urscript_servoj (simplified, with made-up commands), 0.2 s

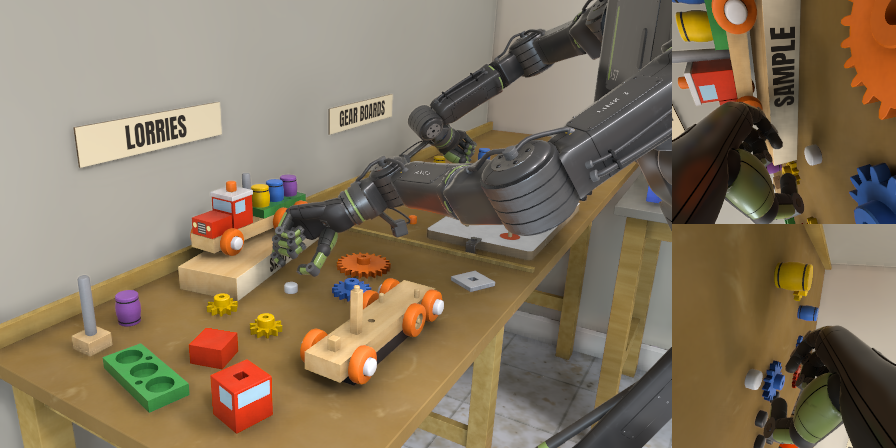R joints 44 72 -77 88 50 -112 90, 234 -565 838, -76 -2 -64, 4 -100 -1, 18, tips 17 24 107, 17 70 108, 6 43 74, -10 40 66, -22 39 59. L joints 55 17 -83 78 -2 -68 26, 614 98 837, 45 62 -64, -80 60 1, 17, tips 17 -24 106, 17 -70 108, 6 -43 74, -10 -40 66, -22 -39 59. Torso joints 456. Base. Camera 471 1007 1244, 7 -94 -34, -100 -7 1
right: servoj([0.7691, 1.2543, -1.3403, 1.5326, 0.8768, -1.9535, 1.5747])
right: rq_move(207)
right: set_thumb([0.017, 0.024, 0.107])
right: set_index([0.017, 0.070, 0.108])
right: set_middle([0.006, 0.043, 0.074])
right: set_ring([-0.010, 0.040, 0.066])
right: set_little([-0.022, 0.039, 0.059])
left: servoj([0.9671, 0.2988, -1.4566, 1.3562, -0.0368, -1.1848, 0.4507])
left: rq_move(209)
left: set_thumb([0.017, -0.024, 0.106])
left: set_index([0.017, -0.070, 0.108])
left: set_middle([0.006, -0.043, 0.074])
left: set_ring([-0.010, -0.040, 0.066])
left: set_little([-0.022, -0.039, 0.059])
set_torso([0.456])
set_base([0.000, 0.000, 0.0000])

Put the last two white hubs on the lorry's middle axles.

right: servoj([0.7361, 1.2030, -1.3513, 1.4640, 0.8560, -1.9097, 1.5885])
right: set_thumb([0.017, 0.023, 0.107])
right: set_index([0.017, 0.069, 0.108])
right: set_ring([-0.010, 0.041, 0.066])
right: set_little([-0.021, 0.039, 0.059])
left: servoj([0.9310, 0.2743, -1.4670, 1.2891, -0.0815, -1.1396, 0.4840])
left: set_index([0.017, -0.069, 0.108])
left: set_ring([-0.010, -0.040, 0.065])
left: set_little([-0.021, -0.039, 0.059])
set_base([0.000, 0.000, -0.0001])
